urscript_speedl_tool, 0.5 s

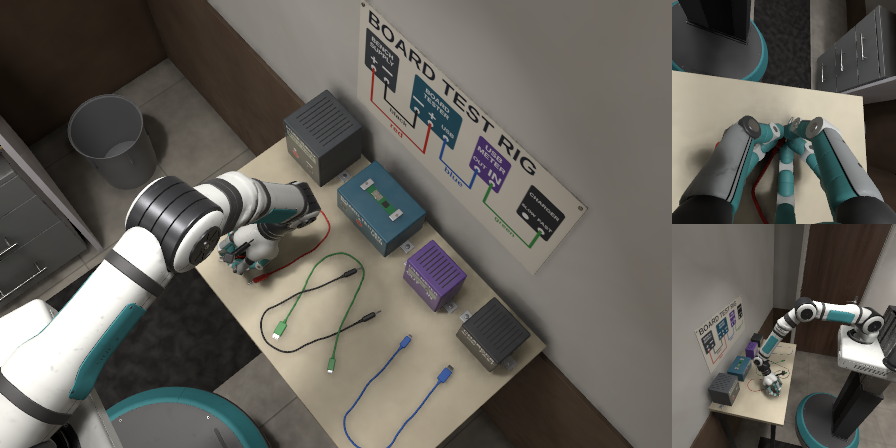R -224 1349 496, -58 81 -10, 8 18 98, 10, tips 0 -12 144, 11 -4 143, 7 9 144, -6 14 145, -13 -8 145. Base. Camera 1369, -1 92 39, 100 1 0

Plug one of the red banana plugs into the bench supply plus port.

speedl(in_tool([0.008, -0.003, -0.011, 0.00, 0.00, 0.00]), a=5)
rq_move(255)
set_thumb([0.000, 0.000, 0.002])
set_index([-0.002, 0.001, 0.000])
set_middle([-0.001, 0.001, 0.001])
set_ring([0.001, -0.002, -0.002])
set_little([0.002, 0.000, -0.002])
set_base([0.000, 0.000, 0.000])
